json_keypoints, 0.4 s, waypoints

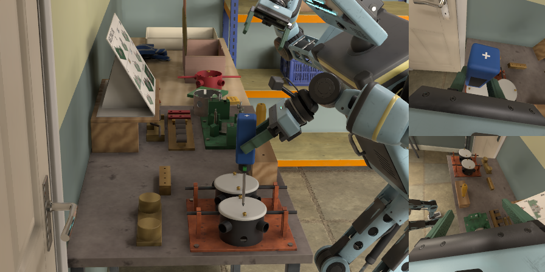R 324 -281 1171, 45 61 -64, 89 -24 40, 110. L 552 342 1085, 75 -23 -62, -29 -96 0, 42. Camera 950 1637 1630, -21 -91 -37, -98 22 2
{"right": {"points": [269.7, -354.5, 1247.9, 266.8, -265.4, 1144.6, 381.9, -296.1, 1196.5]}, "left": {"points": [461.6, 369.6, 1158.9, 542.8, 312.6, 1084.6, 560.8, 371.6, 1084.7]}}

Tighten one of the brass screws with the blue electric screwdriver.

{"right": {"points": [269.5, -354.8, 1247.9, 266.5, -265.6, 1144.6, 381.6, -296.4, 1196.6]}, "left": {"points": [461.4, 370.0, 1159.1, 545.2, 318.7, 1085.6, 559.8, 367.7, 1085.8]}}
